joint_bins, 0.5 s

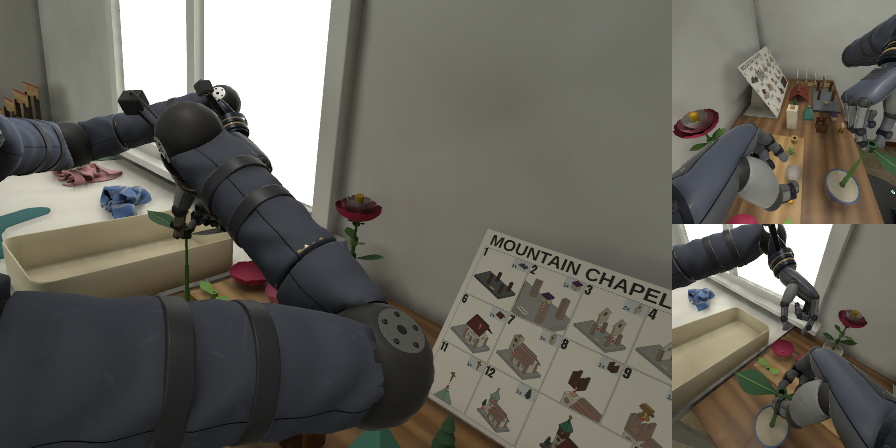R joints 75 9 -68 121 -122 80 -101, 346 162 246, -26 37 -89, 82 58 0, 4, tips 15 34 124, 16 62 125, 7 44 68, -10 42 60, -21 40 55. L joints 59 65 -41 95 120 -85 -8, 465 268 251, -41 -37 -83, -67 74 0, 16, tips 15 -25 124, 15 -69 125, 7 -43 74, -10 -40 66, -22 -39 59. Torso joints 622. Camera 200 -467 503, 52 78 -35, 85 -52 11

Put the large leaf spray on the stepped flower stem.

114 133 113 130 110 116 127 0 128 128 128 128 128 128 128 128 128 128 128 128 128 128 128 128 128 128 128 128 128 128 43 128 128 128 128 128 128 128 128 128 128 128 128 128 128 128 128
